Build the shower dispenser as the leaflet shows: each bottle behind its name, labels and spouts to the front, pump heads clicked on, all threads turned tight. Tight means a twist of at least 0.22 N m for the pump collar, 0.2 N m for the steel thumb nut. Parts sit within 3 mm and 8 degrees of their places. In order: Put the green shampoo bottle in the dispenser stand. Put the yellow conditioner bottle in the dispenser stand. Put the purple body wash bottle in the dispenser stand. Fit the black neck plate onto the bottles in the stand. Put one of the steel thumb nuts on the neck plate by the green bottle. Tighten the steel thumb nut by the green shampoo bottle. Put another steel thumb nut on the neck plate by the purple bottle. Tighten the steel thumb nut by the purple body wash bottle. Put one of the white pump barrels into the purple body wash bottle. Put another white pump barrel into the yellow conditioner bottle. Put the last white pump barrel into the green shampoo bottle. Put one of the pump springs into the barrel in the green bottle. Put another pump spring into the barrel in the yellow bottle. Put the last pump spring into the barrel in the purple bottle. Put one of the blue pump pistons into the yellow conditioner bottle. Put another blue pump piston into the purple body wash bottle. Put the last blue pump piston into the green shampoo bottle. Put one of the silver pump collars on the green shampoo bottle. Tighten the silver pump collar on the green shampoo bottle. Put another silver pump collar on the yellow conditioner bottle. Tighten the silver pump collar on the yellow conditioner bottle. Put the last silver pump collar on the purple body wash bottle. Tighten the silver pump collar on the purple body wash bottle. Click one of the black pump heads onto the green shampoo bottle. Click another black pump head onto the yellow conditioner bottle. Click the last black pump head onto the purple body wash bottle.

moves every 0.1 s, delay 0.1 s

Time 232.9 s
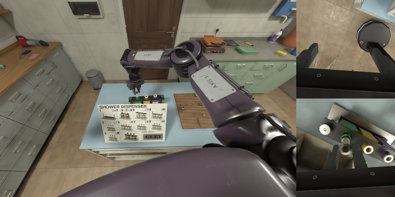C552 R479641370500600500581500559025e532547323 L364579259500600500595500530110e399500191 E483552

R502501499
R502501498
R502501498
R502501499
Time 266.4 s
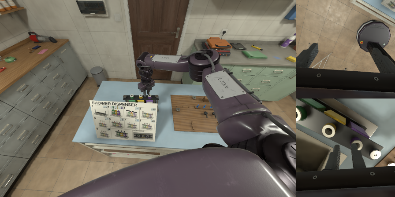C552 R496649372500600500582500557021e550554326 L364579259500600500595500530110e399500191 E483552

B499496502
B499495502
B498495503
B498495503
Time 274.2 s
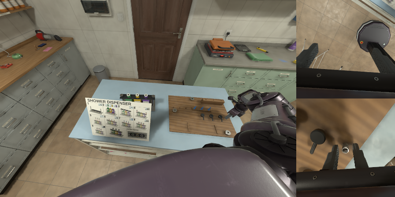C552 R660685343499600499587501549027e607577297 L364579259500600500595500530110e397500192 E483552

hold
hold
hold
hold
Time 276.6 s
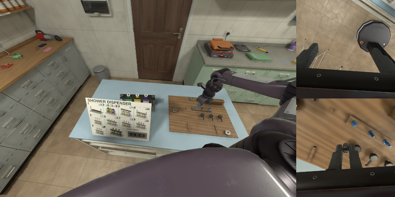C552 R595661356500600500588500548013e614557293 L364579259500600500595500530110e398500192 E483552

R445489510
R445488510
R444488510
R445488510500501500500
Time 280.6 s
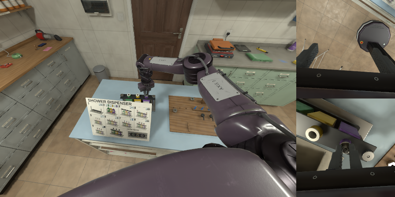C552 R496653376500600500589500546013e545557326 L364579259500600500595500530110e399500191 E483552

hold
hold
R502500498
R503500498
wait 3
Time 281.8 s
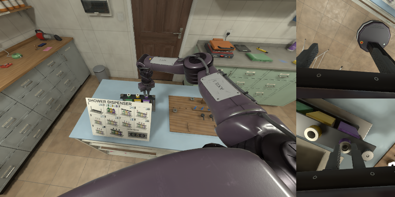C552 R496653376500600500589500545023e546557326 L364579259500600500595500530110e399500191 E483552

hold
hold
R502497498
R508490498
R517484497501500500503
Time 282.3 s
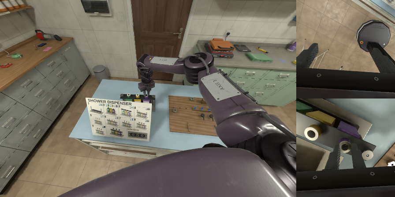C552 R497652375500600500589500545022e546557326 L364579259500600500595500530110e399500191 E483552

R536490496
R553500494500499500500
R559505493e546495495
R559507493
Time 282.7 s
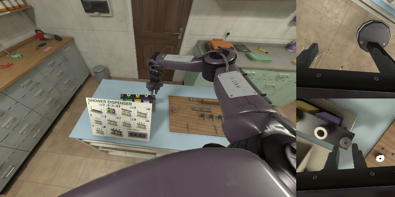C552 R517650374500600501589500546025e567553325 L364579259500600500595500530110e399500191 E483552

R557511493499499500500
R556514493
R556515494500499499500
R556515493
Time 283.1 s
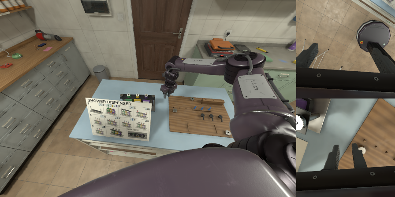C552 R539655371500600500588500547025e581553321 L364579259500600500595500530110e398500191 E483552

R556516493500499500500e527503486
R557516494e523501486
R557515494
R556515493500499500500
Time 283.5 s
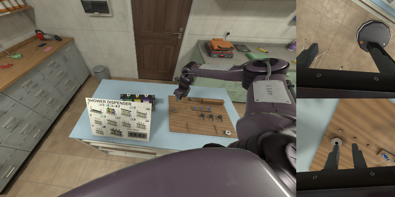C552 R567663369500600500588500548025e596555312 L364579259500600500595500530110e398501191 E483552

R555515494
R555515494
R551514494
R545513494501499500500
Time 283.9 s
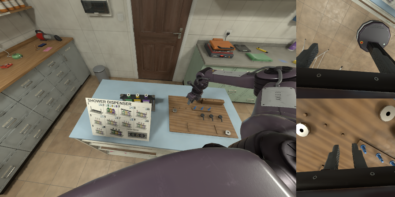C552 R588669367500600500587500549025e602557307 L364579259500600500595500530110e398501191 E483552

R534509495
R523505497
R511502498
hold
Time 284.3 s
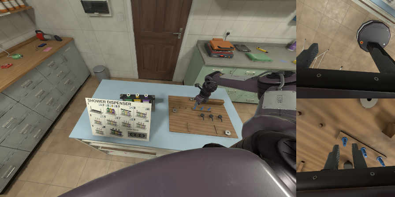C552 R601673366500600500587500550025e605559304 L364579259500600500595500530110e397501191 E483552

hold
hold
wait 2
R499499499
hold
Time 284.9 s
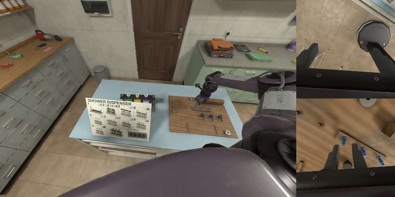C552 R601673365500600500587500550025e605560304 L364579259500600500595500530110e398501191 E483552

hold
R499499499
hold
hold
R499510498
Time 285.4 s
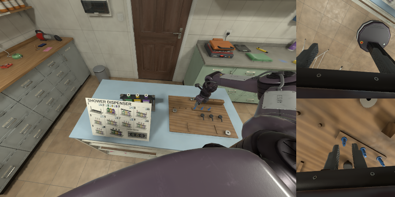C552 R601673366500600500587500550025e605560304 L364579259500600500595500530110e398501191 E483552

R498520497
R498522498
R499519499500500500475
R499511499
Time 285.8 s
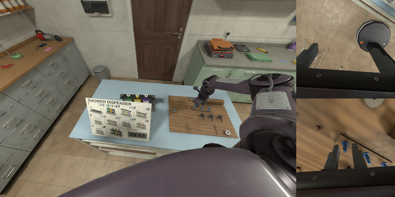C552 R600682365500600500587500550025e602563306 L364579259500600500595500530110e398501191 E483552

R500502499500501500500
hold
hold
hold
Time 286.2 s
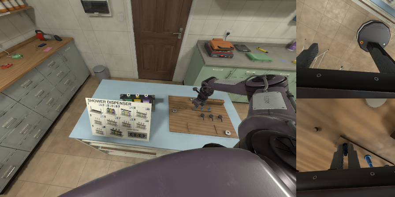C552 R600683365500600500587500549007e601565307 L364579259500600500595500530110e398501191 E483552

hold
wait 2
R500497499
R500494499
R500489499
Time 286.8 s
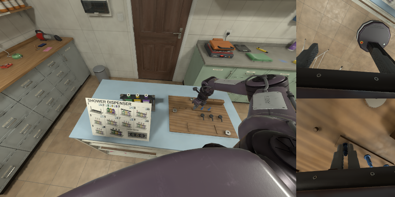C552 R600682365500600500587500549007e601564307 L364579259500600500595500530110e398501191 E483552

R499485499
R494481498
R486479500
R471479501
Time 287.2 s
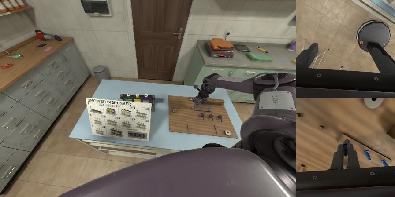C552 R598676365500600500587500549007e603562305 L364579259500600500595500530110e398501191 E483552

R455480503
R448480504
R447480504500501500500e485493515
R448481503
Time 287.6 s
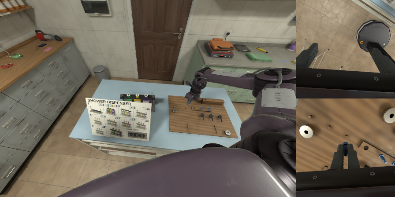C552 R576666367500600500588500548007e601558308 L364579259500600500595500530110e398500191 E483552

R448481504
R448481504
R448480504
R449481504
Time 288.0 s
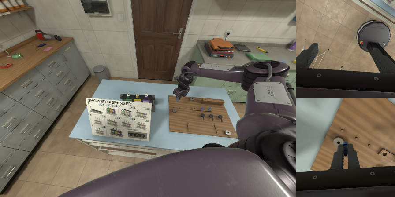C552 R553657370500600500588500548007e592556315 L364579259500600500595500530110e398500191 E483552

R448481504e468494517
R448480504e464491517
R449481503500501500500
R448483504
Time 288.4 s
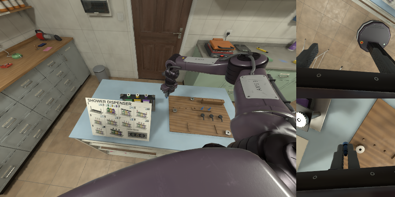C552 R530649372500600500588500547007e578553322 L364579259500600500595500530110e398500191 E483552

R447486503e454491513
R447489504e449493510
R447493505e447498507
R446497504
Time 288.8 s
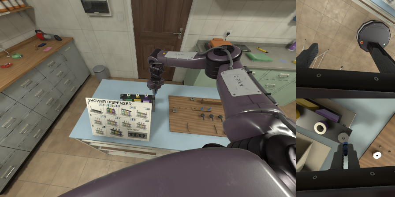C552 R506645374501600500588500547007e557550326 L364579259500600500595500530110e398500191 E483552

R447498504
R451500503
R457501503500501500500
R469503502
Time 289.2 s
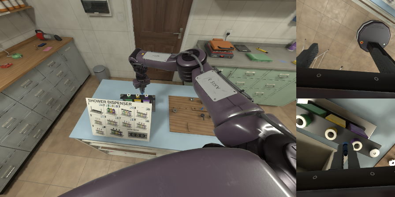C552 R486645376501600499588500547007e538553325 L364580259500600500595500530110e399501191 E483552

R481503501501500501500
R493501500
hold
hold
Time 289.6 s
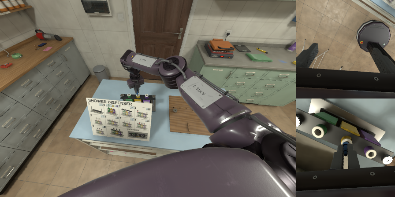C552 R478646377500600500588500547007e524557320 L365580259500600500595500530110e399501191 E483552

hold
hold
hold
hold
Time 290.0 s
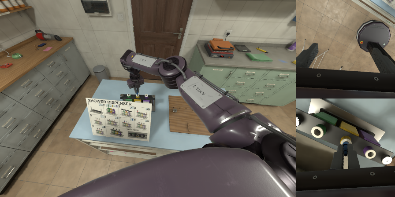C552 R478646377500600500588500547007e523557320 L364580259500600500595500530110e399501191 E483552

R504500496
hold
hold
hold
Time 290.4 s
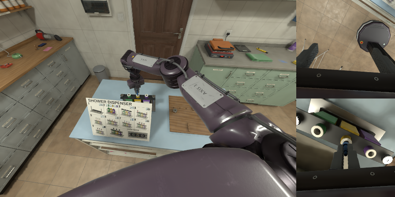C552 R478646377500600500588500547007e524557321 L364580259500600500595500530110e399501191 E483552

hold
R502499497
R504500496
R505501496
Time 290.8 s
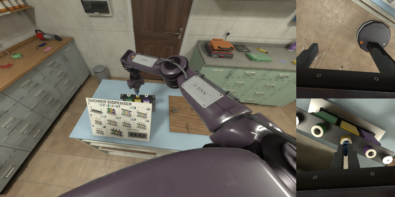C552 R478646376500600500588500547007e525557321 L364580259500600500595500530110e399501191 E483552

R504503497
R502504497
R502503497
hold
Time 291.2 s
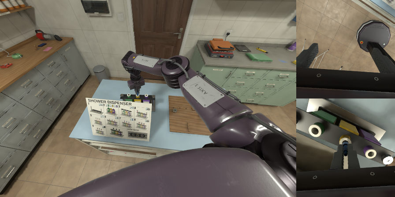C552 R479648376500600500589500547007e526557321 L364580259500600500595500530110e399501191 E483552

R502501498
R502501498
R502501498
R503501498
